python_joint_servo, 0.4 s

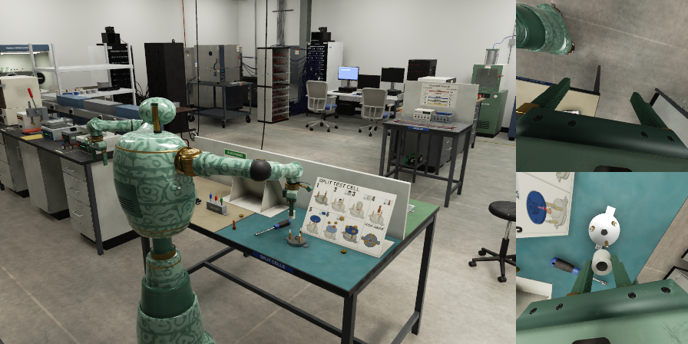R joints 104 78 -117 92 -113 88 -134, 403 -507 1060, 0 1 -100, -86 -52 0, 32. L joints 98 35 80 118 44 116 -12, 30 598 1187, 0 0 -100, 0 100 0, 110. Torso joints 461. Base. Camera -1017 -1528 1839, 72 62 -31, 65 -76 -1
right.servo_j([1.814, 1.361, -2.045, 1.600, -1.978, 1.534, -2.340])
right.gripper.move(0.032)
left.servo_j([1.706, 0.611, 1.389, 2.056, 0.768, 2.027, -0.214])
left.gripper.move(0.110)
torso.move(0.461)
base.move(0.000, 0.000, 0.000)

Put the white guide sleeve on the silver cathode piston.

right.servo_j([1.626, 1.292, -2.048, 1.414, -1.858, 1.311, -2.359])
right.gripper.move(0.023)
